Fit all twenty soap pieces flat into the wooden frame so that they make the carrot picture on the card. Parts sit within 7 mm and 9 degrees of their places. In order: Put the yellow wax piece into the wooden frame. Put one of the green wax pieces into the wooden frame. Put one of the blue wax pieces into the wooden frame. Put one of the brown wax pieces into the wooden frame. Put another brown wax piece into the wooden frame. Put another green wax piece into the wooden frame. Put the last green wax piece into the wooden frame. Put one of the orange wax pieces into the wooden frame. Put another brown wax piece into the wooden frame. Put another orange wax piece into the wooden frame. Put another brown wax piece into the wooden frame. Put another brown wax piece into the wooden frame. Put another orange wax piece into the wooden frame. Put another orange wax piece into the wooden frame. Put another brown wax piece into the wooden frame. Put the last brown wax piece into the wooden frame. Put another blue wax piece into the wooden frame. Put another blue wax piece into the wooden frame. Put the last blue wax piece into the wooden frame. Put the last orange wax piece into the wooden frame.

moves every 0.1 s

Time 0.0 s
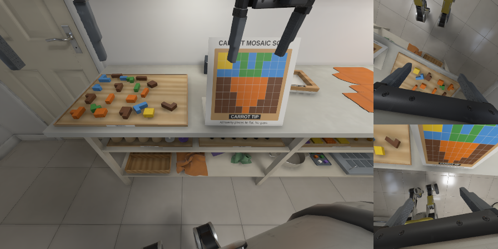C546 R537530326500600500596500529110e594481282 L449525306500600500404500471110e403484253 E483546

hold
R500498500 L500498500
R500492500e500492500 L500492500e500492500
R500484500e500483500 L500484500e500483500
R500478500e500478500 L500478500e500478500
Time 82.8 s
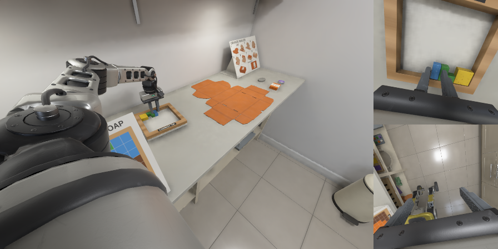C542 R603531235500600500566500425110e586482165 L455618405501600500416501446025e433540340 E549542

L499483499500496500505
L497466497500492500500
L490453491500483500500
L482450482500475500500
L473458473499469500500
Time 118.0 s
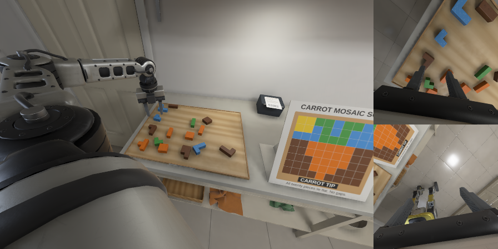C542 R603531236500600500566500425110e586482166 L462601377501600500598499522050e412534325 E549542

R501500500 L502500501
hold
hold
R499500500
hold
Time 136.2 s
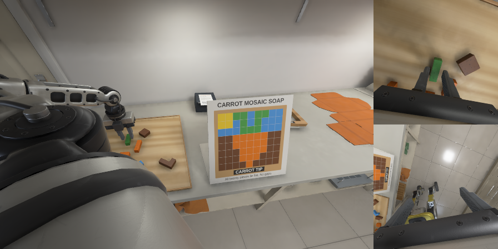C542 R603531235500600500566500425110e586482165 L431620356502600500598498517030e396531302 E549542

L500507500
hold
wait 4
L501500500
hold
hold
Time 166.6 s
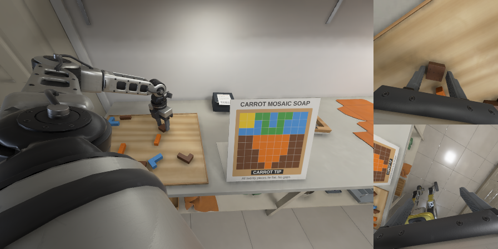C542 R603531235500600500566500425110e586482165 L470622376502600500577499437050e420537332 E549542

hold
hold
L500500500500500500460
L500500500500500500460
L500500500500500500460
L500500500500500500490
L500500500500500500490
L500500500500500500490
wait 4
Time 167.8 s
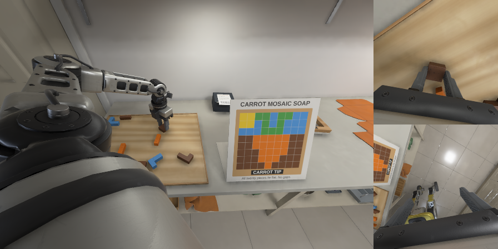C542 R603531235500600500566500425110e586482165 L470622376502600500577499437038e420537332 E549542

L500490500
L499480500500502500500
L499475500500511500500
L500475500500521500500
L500478500500521500500
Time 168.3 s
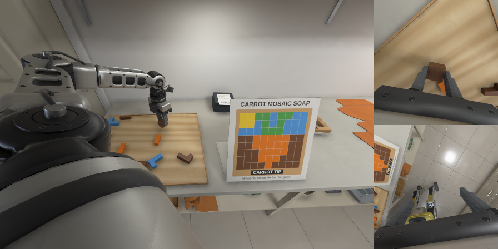C542 R603531235500600500566500425110e586482165 L470612376502600500566499425038e418535330 E549542

L500484500500516500500
L500492500500509500500
L500497500
hold
hold
B501500499
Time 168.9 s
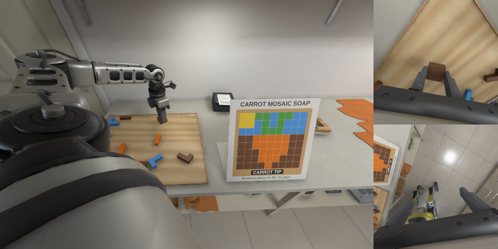C542 R603531235500600500566500425110e586482165 L470607376502600500554499416038e417534330 E549542

B505500493
B512500483
B520499470
R502501500 L502501501 B528499458
B536498447
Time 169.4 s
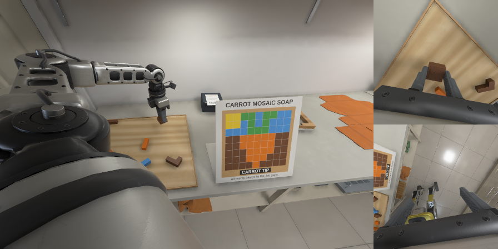C542 R603531235500600500566500425110e587482164 L470608376502600500554499416038e421534332 E549542

L502500500500501500500 B542498438
L502500500 B546497431
B549497427
R500500499 B550497425
B551496424
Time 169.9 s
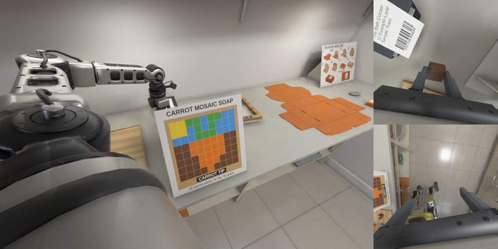C542 R603531235500600500566500425110e586483164 L471608376502600500553499415038e417534330 E549542

R500500499 B549496426
B547497430
B542498437
B537498445
B530498454
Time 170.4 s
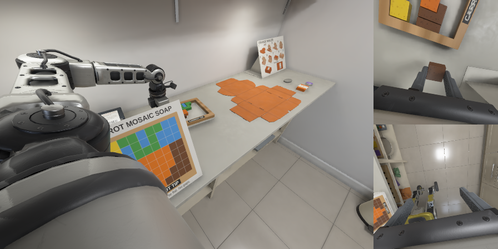C542 R603532234500600500566500425110e586483164 L470608376502600500553499415038e420534332 E549542

B523499465
R499500500 B515500478
R498499501 L498500500 B507500491
L497500500 B509500499
B521500501
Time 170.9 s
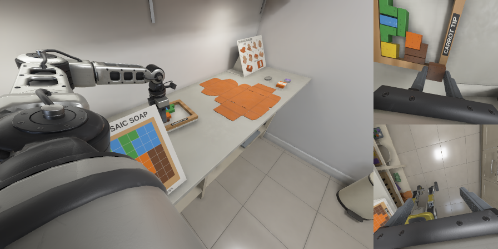C542 R603531235500600500566500425110e586482165 L470608376502600500553499415038e417534330 E549542

B533500501
B535500501
B525500501
hold
hold
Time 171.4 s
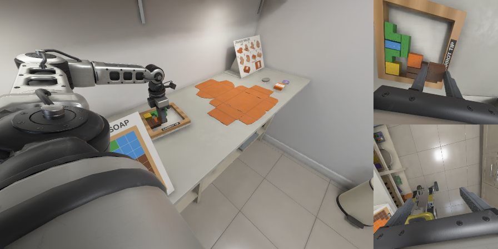C542 R603532235500600500566500425110e585482164 L470608376501600499553499415038e416534329 E549542

hold
hold
hold
hold
R500500500
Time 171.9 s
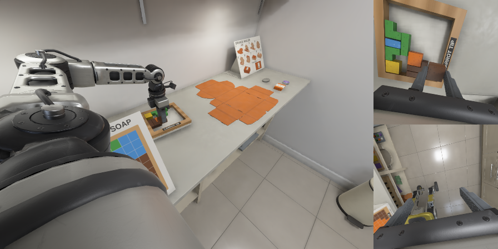C542 R603531235500600500566500425110e586482165 L470608376502600500553499415038e417534330 E549542

hold
hold
hold
L506500512
L513500525
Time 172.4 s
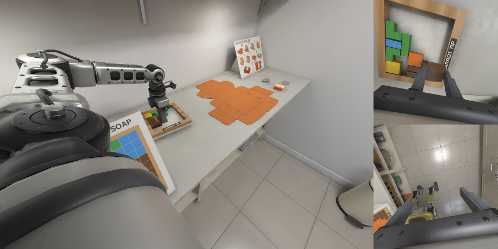C542 R603531235500600500566500425110e586482165 L471608378502600500553499415038e418535331 E549542

L518500533
L519500535
L517501533
L515502530501501500500
L513502526
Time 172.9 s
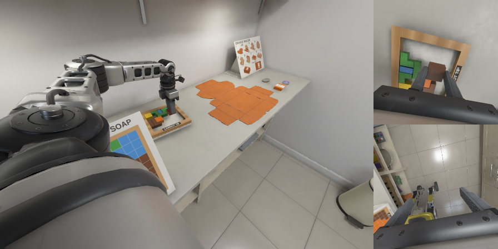C542 R603531235500600500566500425110e586482165 L480608396502600499553498415038e434541340 E549542

L512503522
L509506516
L505508510
L502509505
L501508502
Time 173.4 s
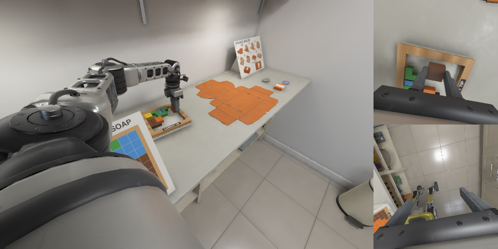C542 R603531235500600500566500425110e586482165 L484612403502600500552499415038e444544344 E549542

L500505500
hold
hold
hold
L500501500
L499503500500499500500
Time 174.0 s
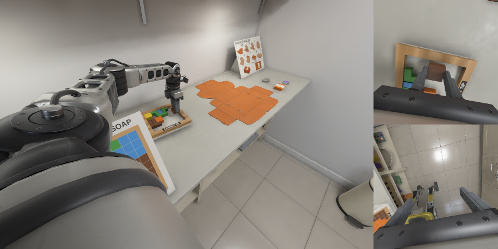C542 R603531235500600500566500425110e586482165 L484613403502600500552499415038e445544344 E549542

L499505500
L500505500
L500505500
L500505500
L500506500
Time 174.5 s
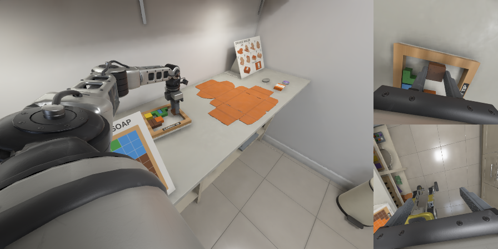C542 R603532235500600500566500425110e586482165 L484616403502600500553499415038e445545344 E549542

L501506500
L501505500
L501505501
L501506501
L501506500
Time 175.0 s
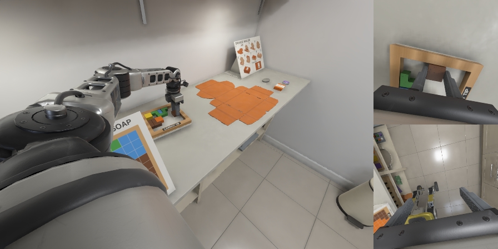C542 R603531235500600500566500425110e586482165 L484619403502600500553499415038e447547344 E549542

hold
hold
hold
L500500500500500500510
L500500500500500500507
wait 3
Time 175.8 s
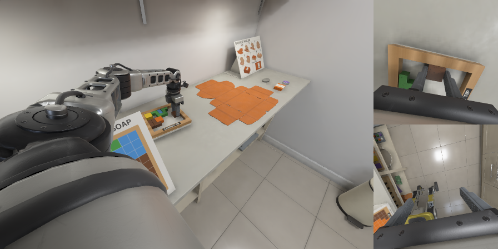C542 R603531235500600500566500425110e586482165 L484620403502600500553499415038e447547344 E549542

hold
hold
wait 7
L498489498500497500500
L494477494500492500500
L485473484500482500500
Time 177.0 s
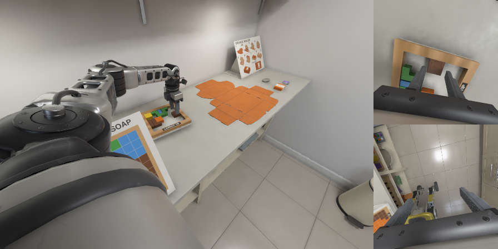C542 R603532235500600500566500425110e586482165 L483614401502600500560499420045e443545343 E549542

L478476475499472500500
L475481471499467500500
L474485470499465500500
L474488469499465500500
L474489468499467499500
